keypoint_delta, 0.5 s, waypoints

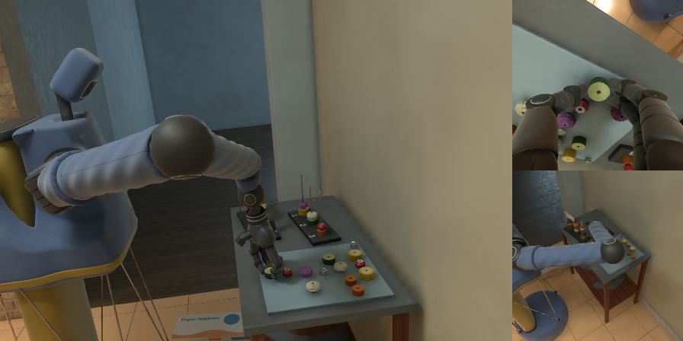R -23 699 1155, 13 99 6, -48 1 88, 31, tips 0 -27 176, 15 26 178, -15 27 178. Base. Camera 736, -3 31 95, 100 9 0

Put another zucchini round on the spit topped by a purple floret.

R507454521492501514508500488t500509497i500494499m500494499
